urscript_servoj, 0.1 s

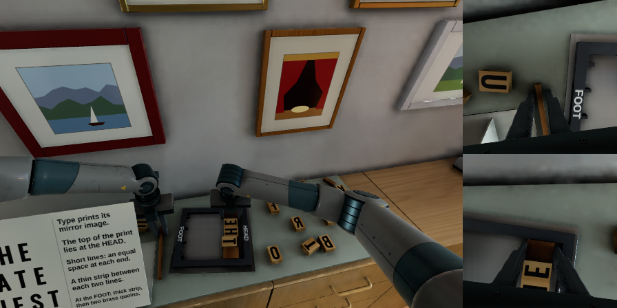R joints 55 26 -71 99 -135 93 75, 648 -118 36, 23 -5 -97, -18 -98 0, 49. L joints 89 24 -120 91 -93 59 68, 635 134 31, 0 0 -100, 0 -100 0, 22. Torso joints 895. Base. Camera 166 -18 718, 77 -16 -62, -20 -98 0
servoj([0.9599, 0.4590, -1.2389, 1.7337, -2.3545, 1.6177, 1.3134]) # right
rq_move(158) # right
servoj([1.5498, 0.4251, -2.0928, 1.5936, -1.6276, 1.0317, 1.1924]) # left
rq_move(212) # left
set_torso([0.895])
set_base([0.000, 0.000, 0.0000])

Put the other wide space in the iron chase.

servoj([0.9591, 0.4587, -1.2392, 1.7330, -2.3547, 1.6167, 1.3136]) # right
rq_move(128) # right
servoj([1.5495, 0.4245, -2.0926, 1.5924, -1.6274, 1.0317, 1.1916]) # left
set_base([0.000, 0.000, 0.0002])
